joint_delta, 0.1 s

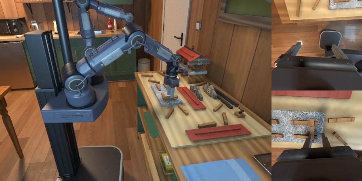R joints -21 64 0 66 -22 59 18, 571 -2 81, 0 0 -100, 27 -96 0, 32. L joints 6 -7 -4 113 -21 72 -3, 317 331 284, 0 0 -100, 0 -100 0, 110. Torso joints 538. Base. Camera 345 -1008 610, 1 90 -44, 100 -2 -1

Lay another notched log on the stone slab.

R527473515536479490418500
